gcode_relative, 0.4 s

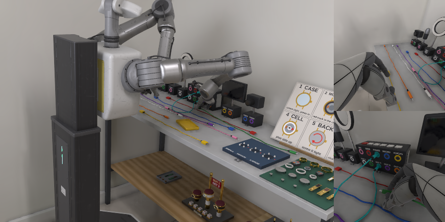R 651 53 31, -9 58 -81, 99 15 0, 0, tips 18 40 122, 19 62 124, 7 47 70, -11 45 63. L 346 77 146, 58 0 -81, 0 -100 0, 17, tips 16 -27 122, 18 -74 123, 7 -47 80, -11 -44 71. Base. Camera -719 -1323 655, 61 73 -32, 78 -62 6

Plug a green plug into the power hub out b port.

T1 G91 G1 X-2.5 Y0.2 Z22.4 A-0.5 B-0.1 C-2.5 S0.5
T1 M100 (thumb) 0.4 3.6 -1.4
T1 M100 (index) 1.0 -4.4 -2.2
T1 M100 (middle) 0.0 1.0 -0.5
T2 G91 G1 X0.4 Y0.1 Z-0.2 A0.0 B0.0 C0.0 S16.5
